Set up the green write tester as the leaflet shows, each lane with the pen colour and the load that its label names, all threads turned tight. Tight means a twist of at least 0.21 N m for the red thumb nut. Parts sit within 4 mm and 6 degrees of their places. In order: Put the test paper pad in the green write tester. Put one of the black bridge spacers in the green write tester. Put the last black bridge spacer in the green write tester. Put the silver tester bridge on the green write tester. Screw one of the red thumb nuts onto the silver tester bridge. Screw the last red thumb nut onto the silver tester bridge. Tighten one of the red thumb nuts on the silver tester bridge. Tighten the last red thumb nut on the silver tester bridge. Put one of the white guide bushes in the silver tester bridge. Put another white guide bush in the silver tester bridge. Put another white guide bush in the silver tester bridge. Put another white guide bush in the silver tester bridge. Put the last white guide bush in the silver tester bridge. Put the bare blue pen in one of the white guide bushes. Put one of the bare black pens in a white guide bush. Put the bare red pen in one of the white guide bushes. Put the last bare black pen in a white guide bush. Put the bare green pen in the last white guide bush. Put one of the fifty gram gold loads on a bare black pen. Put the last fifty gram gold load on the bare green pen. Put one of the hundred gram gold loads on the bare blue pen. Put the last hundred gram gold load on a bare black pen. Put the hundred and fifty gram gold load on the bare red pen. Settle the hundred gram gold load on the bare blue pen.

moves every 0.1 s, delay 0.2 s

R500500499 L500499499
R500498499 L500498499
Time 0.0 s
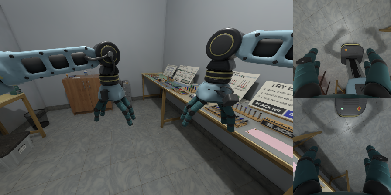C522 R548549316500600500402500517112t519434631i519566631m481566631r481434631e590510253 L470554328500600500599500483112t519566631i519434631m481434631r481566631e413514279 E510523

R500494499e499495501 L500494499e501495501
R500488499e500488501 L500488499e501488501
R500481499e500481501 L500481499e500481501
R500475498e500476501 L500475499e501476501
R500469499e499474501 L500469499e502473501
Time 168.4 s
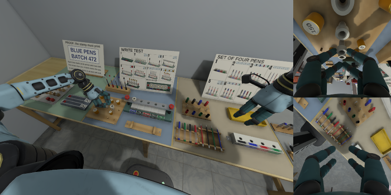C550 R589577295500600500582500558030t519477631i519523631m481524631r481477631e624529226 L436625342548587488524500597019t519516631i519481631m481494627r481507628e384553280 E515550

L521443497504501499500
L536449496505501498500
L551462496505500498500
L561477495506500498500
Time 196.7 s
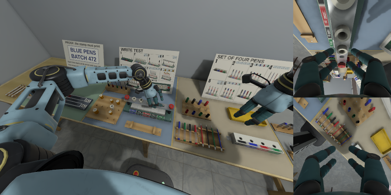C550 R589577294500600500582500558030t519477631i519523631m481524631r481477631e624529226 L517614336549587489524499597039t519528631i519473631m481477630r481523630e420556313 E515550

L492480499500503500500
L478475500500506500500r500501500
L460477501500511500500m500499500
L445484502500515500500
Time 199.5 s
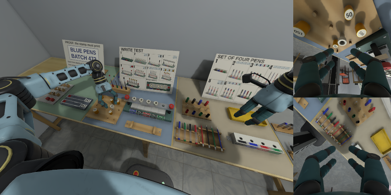C550 R589576295500600500582500558030t519477631i519523631m481524631r481477631e624529226 L445620337525587457586500551038t519527631i519473631m481473631r481527631e395557295 E515550

L500507499
L500516498
L500522498
L500522498
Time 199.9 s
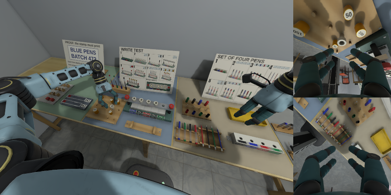C550 R589576295500600500582500558030t519477631i519523631m481524631r481477631e624529226 L445621338525587457586500551038t519527631i519473631m481473631r481527631e395557295 E515550

L500516499
hold
hold
hold
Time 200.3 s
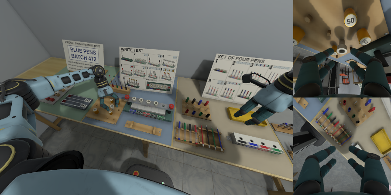C550 R589576295500600500582500558030t519477631i519523631m481524631r481477631e624529226 L445628337525587457586500551038t519527631i519473631m481473631r481527631e396559296 E515550

hold
Lt500489500i500512500m500511500r500489500
hold
Lt500488500i500512500m500512500r500489500
Lt500499500i500503499m500502500r500498500
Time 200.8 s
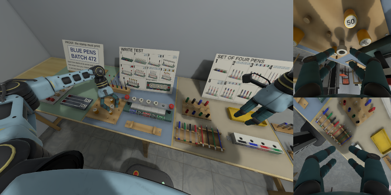C550 R589576295500600500582500558030t519477631i519523631m481524631r481477631e624529226 L445628337525587457586500551028t519522631i519477631m481477631r481523631e396559296 E515550

Lt500496498i500509497m500505498r500495498
Lt500493496i500515493m500510495r500490495
Lt500490496i500516493m500512494r500488494
Lt500489497i500517494m500511496r500489496
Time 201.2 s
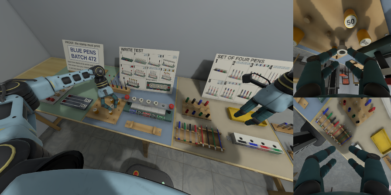C550 R589576295500600500582500558030t519477631i519523631m481524631r481477631e624529226 L445628337525587457586500551021t519519631i519482631m481485630r481515630e396559296 E515550

L500495498t500489497m500506498r500494498
L500487498
L500476499
L500467499500498499500
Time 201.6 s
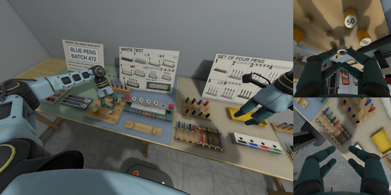C550 R589576295500600500582500558030t519477631i519523631m481524631r481477631e624529226 L445627337525587457586500551019t519518631i519482631m481494627r481507627e396559296 E515550

L506458499500496499500
L515451497501492498500
L528451496502489498500e497486498
L543458495502486497500e501488502
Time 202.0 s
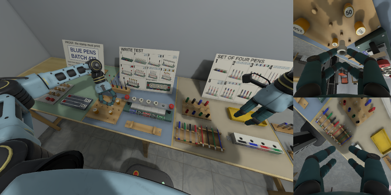C550 R589576295500600500582500558030t519477631i519523631m481524631r481477631e624529226 L446616337527587458585499553019t519518631i519482631m481494627r481507627e394557294 E515550

L554470493502485496500
L562482492502483496500
L566489492503482496500
L568492492503481496500
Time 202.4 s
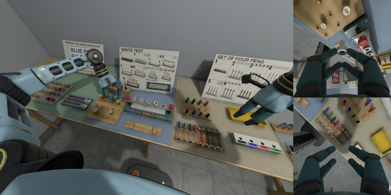C550 R589577295500600500582500558030t519477631i519523631m481524631r481477631e624529226 L460604336535587466575495566019t519518631i519482631m481494627r481507627e393553294 E515550

L568493492504481495500
L568494491504480495500
L568494491504481495500e522496519
L569494491504481496500
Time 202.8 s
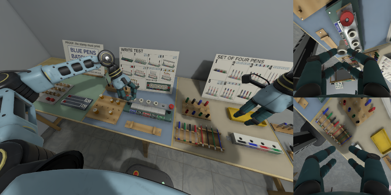C550 R589577295500600500582500558030t519477631i519523631m481524631r481477631e624529226 L482601334544587477560490580019t519518631i519482631m481494627r481507627e397553298 E515550

L569494491505482497500
L569495491505482497500
L567499492505484497500
L563505492504486497500
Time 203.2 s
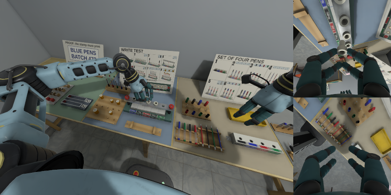C550 R589577295500600500582500558030t519477631i519523631m481524631r481477631e624529226 L505600333550586492541485590019t519517631i519482631m481494627r481507627e406552305 E515550

L551512494503489498500
L533518495502493498500
L516517497e515504506
L505512499501498499500
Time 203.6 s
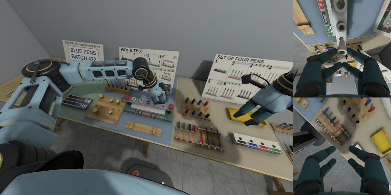C550 R589577294500600500582500558030t519477631i519523631m481524631r481477631e624529226 L524602331552585503527481594019t519517631i519482631m481494627r481507627e419551313 E515550

hold
hold
hold
hold
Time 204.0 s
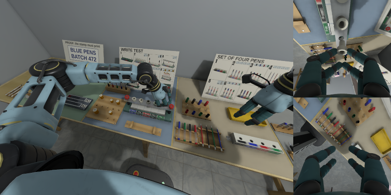C550 R589577294500600500582500557030t519477631i519523631m481524631r481477631e624529226 L527605331553585504525480595019t519517631i519482631m481494627r481507627e423551314 E515550

hold
hold
hold
L498500499
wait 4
L500501500
L500504500
L500506501
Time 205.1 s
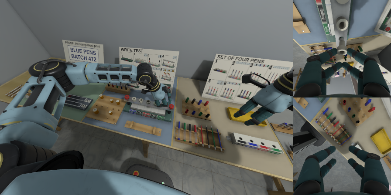C550 R589577294500600500582500558030t519477631i519523631m481524631r481477631e624529226 L527605331553585505524480595019t519517631i519482631m481494627r481507627e423551314 E515550

L500507501
L500507500
L499505498
L498503497
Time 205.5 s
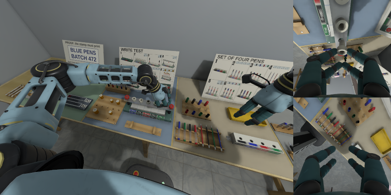C550 R589577294500600500582500558030t519477631i519523631m481524631r481477631e624529226 L527607331553585505524480595019t519517631i519482631m481494627r481507627e423552314 E515550

L499501498498500500500
L499501500495500501500
L500501503492500502500
L501502504489500503500
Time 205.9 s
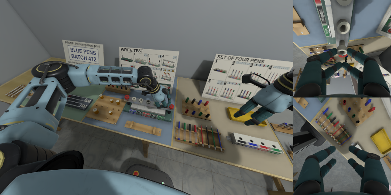C550 R589577294500600500582500558030t519477631i519523631m481524631r481477631e624529226 L527609331553585504524481595019t519517631i519482631m481494627r481507627e423553314 E515550

L501503505488500503500
L501504505487500503500
L501504504491500502500
L500506502
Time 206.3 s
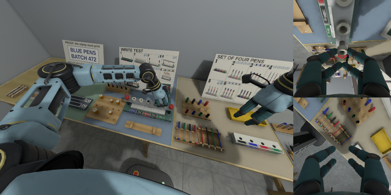C550 R589577294500600500582500558030t519477631i519523631m481524631r481477631e624529226 L528610332550586493525493597019t519518631i519482631m481494627r481507627e426554315 E515550

L500507500
L499507500
L499507499
L499507499
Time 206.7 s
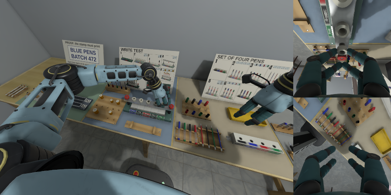C550 R589577294500600500582500558030t519477631i519523631m481524631r481477631e624529226 L528612333549586488525500597019t519518631i519482631m481494627r481507627e429556315 E515550

L499505499
hold
hold
Li500518493
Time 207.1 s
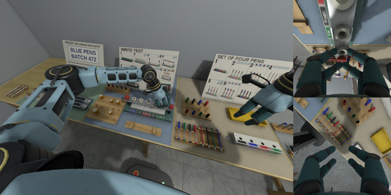C550 R589577294500600500582500557030t519477631i519523631m481524631r481477631e624529226 L528614333549586488525500597019t519517631i519482631m481494627r481507627e429557315 E515550

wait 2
Lt500494498i500511496m500502499r500498499
Lt500499500i500502500m500501500r500499500
Lt500502500i500498500m500498500r500502500
Lt500504500i500496500m500496500r500504500
Lt500507499i500493499m500489501r500510501
Lt500507500m500487503r500513503
Lt500504500m500487503r500513503
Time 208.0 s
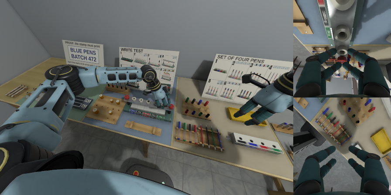C550 R589577294500600500582500558030t519477631i519523631m481524631r481477631e624529226 L528614333549586488525500597025t519521631i519479631m481491627r481509627e429557315 E515550

Li500499500m500491503r500509503
L499496499m500494502r500506502
L499488499500500501500
L494479502500502502500
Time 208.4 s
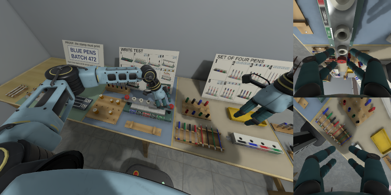C550 R589577294500600500582500558030t519477631i519523631m481524631r481477631e624529226 L528614333549586488525500597035t519526631i519474631m481477630r481522630e429557315 E515550

L483471510501507503500r500502500
L470468519502512505500m500499500
L457472526503517507500r500501500
L449478531504520509500
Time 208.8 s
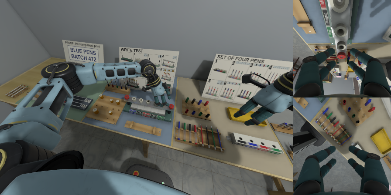C550 R589577294500600500582500558030t519477631i519523631m481524631r481477631e624529226 L525607335546588487529500596035t519526631i519475631m481475631r481525631e428555315 E515550

L444483534505522511500
L443485535506524511500
L442486535507526511500
L441487535508527511500e499485499
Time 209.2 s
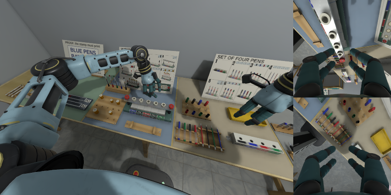C550 R589577294500600500582500558030t519477631i519523631m481524631r481477631e624529226 L509600345534592482549499587035t519526631i519475631m481475631r481526631e425551314 E515550

L440487534510527511500
L440487534511527510500
L439487535511526509500
L439488535511526509500
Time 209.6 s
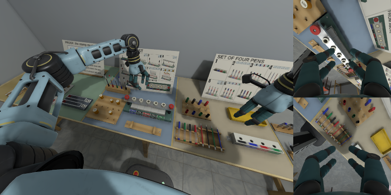C550 R589577294500600500582500558030t519477631i519523631m481524631r481477631e624529226 L489596356518597483573499569035t519526631i519475631m481475631r481526631e423546314 E515550

L438489536511524508500
L439492535511522506500
L442500534510520505500
L450508529508516504500
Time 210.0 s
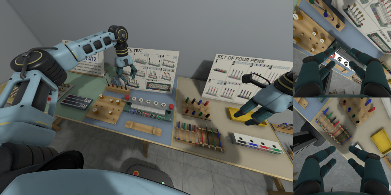C550 R589577294500600500582500558030t519477631i519523631m481524631r481477631e624529226 L469592368505599491589499545035t519526631i519475631m481475631r481526631e420544312 E515550

L467517519506511503500
L482519509504506502500
L493514503
L498507500
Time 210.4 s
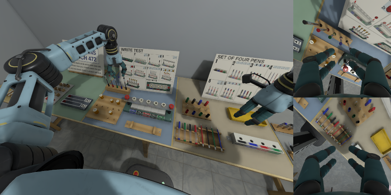C550 R589577294500600500582500558030t519477631i519523631m481524631r481477631e624529226 L454595377501600499596499529035t519526631i519475631m481475631r481526631e416544311 E515550

hold
hold
hold
Lt500496500i500505500m500505500r500495500
hold
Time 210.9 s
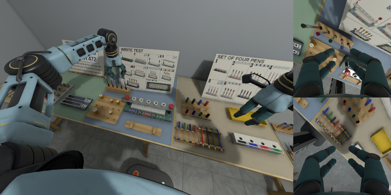C550 R589577294500600500582500558030t519477631i519523631m481524631r481477631e624529226 L453598378500600500596500528035t519526631i519475631m481475631r481526631e415546310 E515550

Lt500496500i500505500m500505500r500495500
Lt500500501i500501500m500501500r500499500
Lt500497499i500506498m500506498r500494498
Lt500499500i500502500m500502500r500498500
Lt500495499i500507498m500508498r500492498
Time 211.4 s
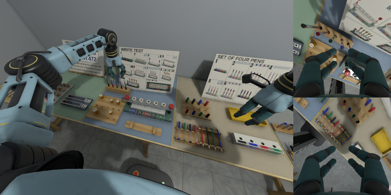C550 R589577294500600500582500558030t519477631i519523631m481524631r481477631e624529226 L453598378500600500596500528026t519522631i519479631m481479631r481521631e415546310 E515550

Lt500500501i500500501m500500501r500500501
L499502499t500496499i500506498m500506498r500494498
L499510499t500501501i500496501m500496501r500504501
L499517500500501500500
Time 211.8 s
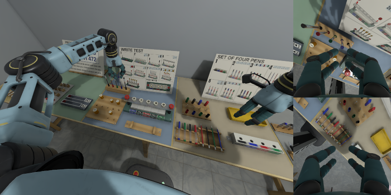C550 R589577294500600500582500558030t519477631i519523631m481524631r481477631e624529226 L453598378500600500596500528019t519519630i519484630m481484630r481516630e415546310 E515550

L500522500
L500520500i500498501
L500513499500500500500
hold
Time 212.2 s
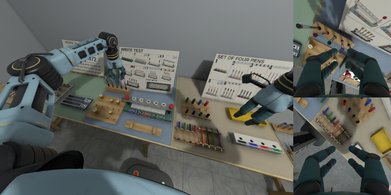C550 R589577294500600500582500558030t519477631i519523631m481524631r481477631e624529226 L453602378500600500596500527022t519520631i519481631m481482631r481518631e415547311 E515550

hold
hold
hold
hold
Lt500494500i500505500m500505500r500496500
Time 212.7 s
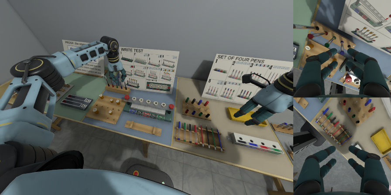C550 R589577294500600500582500558030t519477631i519523631m481524631r481477631e624529226 L453606378500600500596500527023t519520631i519481631m481481631r481519631e415549311 E515550

hold
Lt500494500i500505500m500505500r500496500
Lt500494500i500505500m500505500r500496500
Lt500494500i500505500m500505500r500496500
Lt500494500i500505500m500505500r500496500
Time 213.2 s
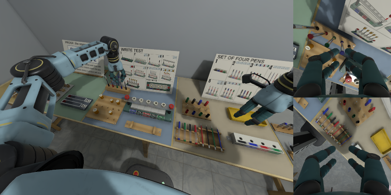C550 R589577294500600500582500558030t519477631i519523631m481524631r481477631e624529226 L453606378500600500596500527012t519514631i519485631m481486631r481516631e415549311 E515550

Lt500499499i500501500m500505500r500496500
Lt500500499m500505500r500496500
Lm500505500r500496500
Lm500504500r500496500
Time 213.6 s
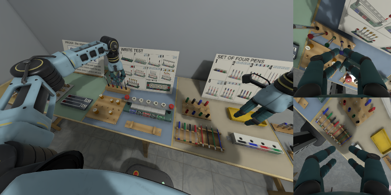C550 R589577294500600500582500558030t519477631i519523631m481524631r481477631e624529226 L453606378500600500596500527007t519510632i519487632m481491631r481511631e415549311 E515550

Lr500496500
Li500503499r500499500
Lt500495498i500508497m500506497r500495497
Lt500492497i500512495m500511494r500490495
L499496499t500491496i500514494m500513493r500488494
L499488499
